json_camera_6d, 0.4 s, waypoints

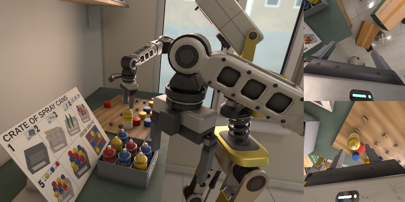R -120 13 1031, -6 92 38, -49 -36 80, 63. L 49 116 402, -6 92 38, 68 32 -66, 110. Base. Camera 566, 6 -92 -38
{"right": {"position": [-0.120, 0.013, 1.031], "rotation": [-0.871, 0.140, -0.470, -0.487, -0.360, 0.796], "gripper": 0.063}, "left": {"position": [0.049, 0.116, 0.402], "rotation": [0.733, -0.220, 0.644, 0.678, 0.317, -0.663], "gripper": 0.110}, "base": [0.000, 0.000, 0.000]}

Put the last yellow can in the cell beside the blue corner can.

{"right": {"position": [-0.123, 0.065, 1.050], "rotation": [-0.871, 0.141, -0.470, -0.488, -0.359, 0.796], "gripper": 0.063}, "left": {"position": [0.049, 0.116, 0.402], "rotation": [0.733, -0.221, 0.644, 0.678, 0.317, -0.663], "gripper": 0.110}, "base": [0.000, 0.000, 0.000]}
